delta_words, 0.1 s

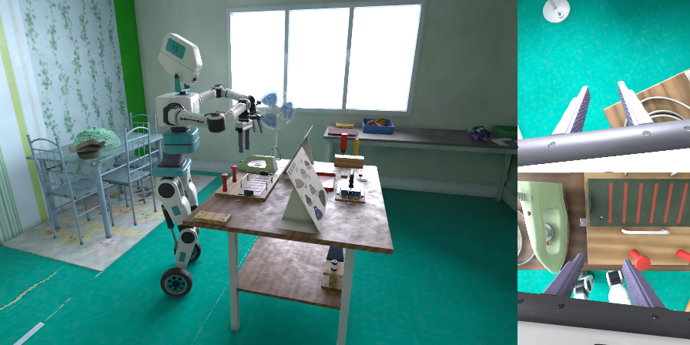R -86 482 1858, -1 100 0, -40 0 -92, 70. L -4 483 2409, 24 90 38, 84 1 -55, 52. Base. Camera 679, 0 32 95, 100 0 0

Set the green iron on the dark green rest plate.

R right 27 up 1 away 43 ccw 2 L right 0 tipaway 0 B500500500
